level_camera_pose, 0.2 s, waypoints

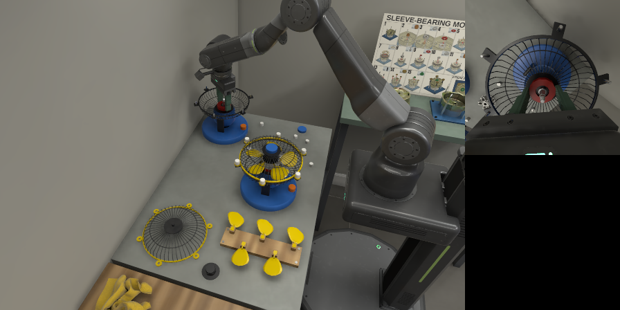R -45 731 1047, 1 100 1, -48 0 88, 52. Base. Camera 862, -1 69 72, 100 2 0
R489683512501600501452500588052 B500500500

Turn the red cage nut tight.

R489683512500600501499499600042
